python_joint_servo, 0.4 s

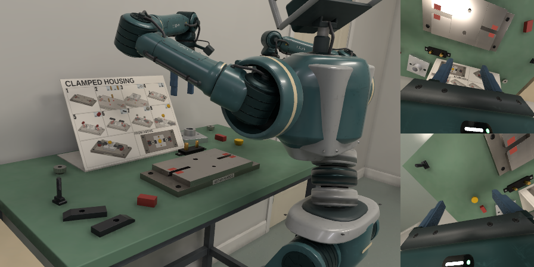R joints 114 67 -93 121 -71 102 -105, 357 -275 222, 0 0 -100, 33 94 0, 110. L joints 113 27 -91 95 -68 97 -107, 432 78 255, 0 0 -100, -5 100 0, 64. Torso joints 380. Base. Camera -401 874 431, 66 -71 -26, -72 -69 7
right.servo_j([1.997, 1.170, -1.618, 2.114, -1.245, 1.777, -1.832])
right.gripper.move(0.110)
left.servo_j([1.980, 0.465, -1.594, 1.664, -1.188, 1.697, -1.876])
left.gripper.move(0.064)
torso.move(0.380)
base.move(0.000, 0.000, 0.000)

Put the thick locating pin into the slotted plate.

right.servo_j([1.886, 1.365, -1.699, 2.111, -1.420, 1.692, -1.669])
left.servo_j([1.848, 0.300, -1.695, 1.508, -1.301, 1.546, -1.850])
left.gripper.move(0.036)
torso.move(0.379)
